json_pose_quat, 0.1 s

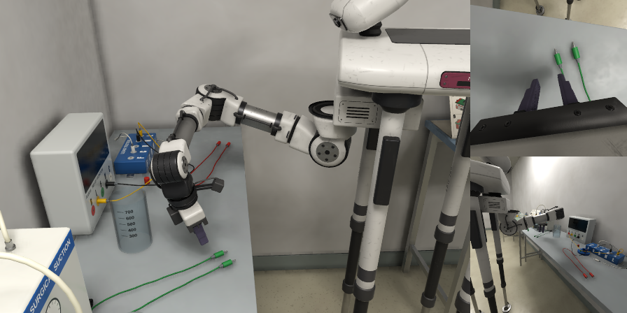R 536 301 70, -16 -25 -96, -62 78 -10, 34. Base. Camera 254 1060 688, 21 -87 -45, -97 -23 -2
{"arm": {"position": [0.536, 0.301, 0.070], "rotation": [0.116, 0.322, -0.935, 0.093], "gripper": 0.034}, "base": [0.000, 0.000, 0.000]}

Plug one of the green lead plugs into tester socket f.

{"arm": {"position": [0.506, 0.329, 0.066], "rotation": [0.203, 0.351, -0.909, 0.094]}}
